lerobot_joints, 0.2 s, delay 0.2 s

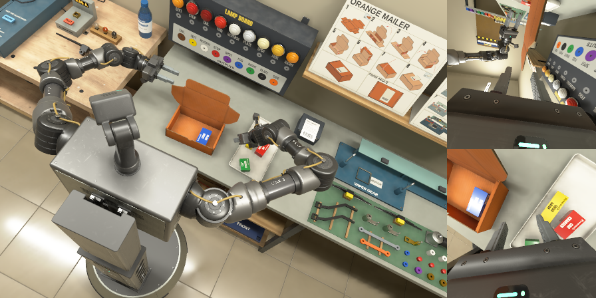R joints 95 50 -115 110 -44 -8 -75, 540 -263 112, 28 32 -90, 66 -75 -6, 60. L joints 57 42 -63 84 -29 46 53, 589 117 252, 3 -100 0, 100 3 1, 40. Torso joints 761. Base. Camera -244 -242 1369, 48 3 -88, 38 -91 18
{"right_j1.pos": 95.1, "right_j2.pos": 50.0, "right_j3.pos": -115.2, "right_j4.pos": 110.1, "right_j5.pos": -43.6, "right_j6.pos": -7.7, "right_j7.pos": -75.0, "right_grip.pos": 55, "left_j1.pos": 57.1, "left_j2.pos": 41.7, "left_j3.pos": -62.9, "left_j4.pos": 83.5, "left_j5.pos": -28.5, "left_j6.pos": 45.7, "left_j7.pos": 53.3, "left_grip.pos": 37, "t1.pos": 760.5, "forward.pos": 0.0, "left.pos": 0.0, "turn_left.pos": 0.0}

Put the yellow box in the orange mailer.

{"right_j1.pos": 94.7, "right_j2.pos": 47.2, "right_j3.pos": -119.3, "right_j4.pos": 87.5, "right_j5.pos": -37.7, "right_j6.pos": 20.2, "right_j7.pos": -112.6, "right_grip.pos": 55, "left_j1.pos": 57.1, "left_j2.pos": 41.6, "left_j3.pos": -63.0, "left_j4.pos": 83.2, "left_j5.pos": -28.5, "left_j6.pos": 46.0, "left_j7.pos": 53.1, "left_grip.pos": 37, "t1.pos": 762.0, "forward.pos": -0.1, "left.pos": 0.0, "turn_left.pos": 0.0}
